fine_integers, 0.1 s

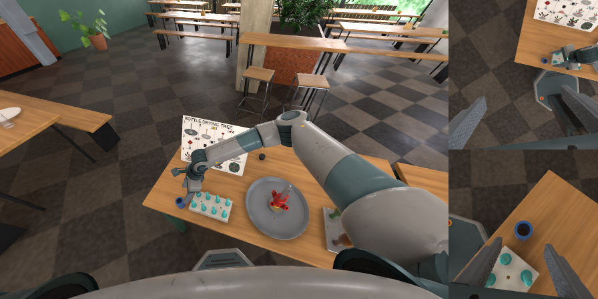R 445 163 127, -8 40 -91, 99 16 -1, 72. L 447 360 723, 0 0 -100, 0 -100 0, 128. Base. Camera 132 -2 821, 64 -5 -77, -7 -100 0
44499,16259,12689,-18112,-21273,-3705,7207,44726,35993,72317,31401,15,-25,12800,0,0,0

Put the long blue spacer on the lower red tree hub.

44297,17884,10283,-18277,-21157,-3870,7207,44736,35962,72312,31412,16,-10,12800,3,1,-3
